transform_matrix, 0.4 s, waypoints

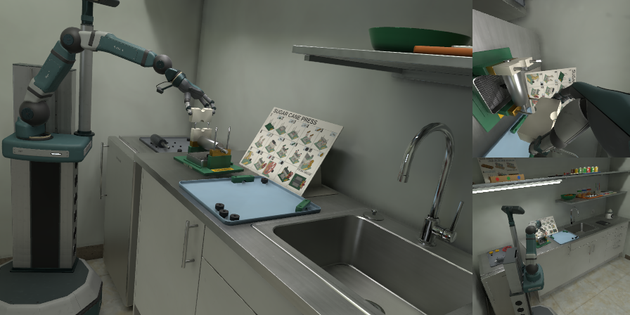R 241 657 1144, 59 32 -74, -47 88 0, 86, tips 16 -2 125, 21 99 125, 4 99 126. Base. Camera 1769 489 1371, -95 21 -25, 18 98 12
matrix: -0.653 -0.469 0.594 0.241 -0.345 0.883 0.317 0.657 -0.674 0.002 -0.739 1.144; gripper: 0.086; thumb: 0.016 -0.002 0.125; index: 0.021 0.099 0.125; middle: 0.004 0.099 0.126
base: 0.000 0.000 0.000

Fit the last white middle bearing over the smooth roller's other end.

matrix: -0.647 -0.470 0.600 0.256 -0.336 0.882 0.329 0.732 -0.685 0.011 -0.729 1.151; gripper: 0.071; thumb: 0.017 0.040 0.122; index: 0.021 0.068 0.126; middle: 0.005 0.083 0.126
